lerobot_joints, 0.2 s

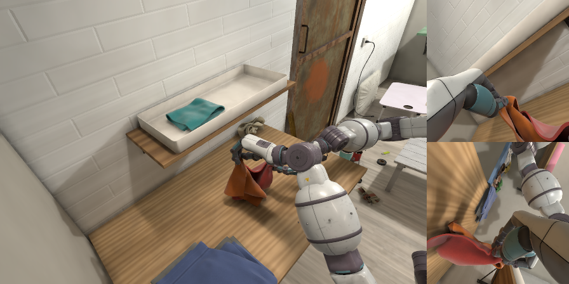R joints 65 43 -41 119 46 -26 -73, 776 -52 179, 97 18 -15, -18 98 2, 0, tips 22 49 154, 31 62 155, 7 62 154. L joints 80 21 -36 106 11 -68 31, 898 26 254, 57 -8 -82, -79 21 -57, 0, tips 45 -61 148, 28 -69 155, 7 -57 149. Torso joints 374. Base. Camera 689 638 844, 36 -71 -61, -92 -37 -11
{"right_j1.pos": 64.6, "right_j2.pos": 43.5, "right_j3.pos": -40.9, "right_j4.pos": 119.3, "right_j5.pos": 46.0, "right_j6.pos": -26.1, "right_j7.pos": -73.4, "right_grip.pos": 0, "right_thumb_x.pos": 21.9, "right_thumb_y.pos": 49.0, "right_thumb_z.pos": 154.0, "right_index_x.pos": 31.2, "right_index_y.pos": 62.5, "right_index_z.pos": 154.9, "right_middle_x.pos": 7.0, "right_middle_y.pos": 62.3, "right_middle_z.pos": 154.0, "left_j1.pos": 80.2, "left_j2.pos": 20.8, "left_j3.pos": -36.4, "left_j4.pos": 105.5, "left_j5.pos": 11.0, "left_j6.pos": -67.9, "left_j7.pos": 30.8, "left_grip.pos": 0, "left_thumb_x.pos": 45.2, "left_thumb_y.pos": -61.1, "left_thumb_z.pos": 147.7, "left_index_x.pos": 27.8, "left_index_y.pos": -69.2, "left_index_z.pos": 155.0, "left_middle_x.pos": 6.5, "left_middle_y.pos": -56.7, "left_middle_z.pos": 149.3, "t1.pos": 373.9, "forward.pos": 0.0, "left.pos": 0.0, "turn_left.pos": 0.0}

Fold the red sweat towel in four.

{"right_j1.pos": 63.6, "right_j2.pos": 43.5, "right_j3.pos": -39.4, "right_j4.pos": 118.9, "right_j5.pos": 49.2, "right_j6.pos": -24.4, "right_j7.pos": -70.6, "right_grip.pos": 0, "right_thumb_x.pos": 25.5, "right_thumb_y.pos": 86.3, "right_thumb_z.pos": 136.6, "right_index_x.pos": 27.8, "right_index_y.pos": 38.9, "right_index_z.pos": 143.3, "right_middle_x.pos": 7.1, "right_middle_y.pos": 51.6, "right_middle_z.pos": 148.2, "left_j1.pos": 79.6, "left_j2.pos": 21.6, "left_j3.pos": -36.5, "left_j4.pos": 104.1, "left_j5.pos": 13.7, "left_j6.pos": -65.7, "left_j7.pos": 28.9, "left_grip.pos": 0, "left_thumb_x.pos": 26.5, "left_thumb_y.pos": -79.9, "left_thumb_z.pos": 138.8, "left_index_x.pos": 29.1, "left_index_y.pos": -45.8, "left_index_z.pos": 144.1, "left_middle_x.pos": 6.5, "left_middle_y.pos": -56.8, "left_middle_z.pos": 149.4, "t1.pos": 373.8, "forward.pos": -0.1, "left.pos": 0.1, "turn_left.pos": 0.0}
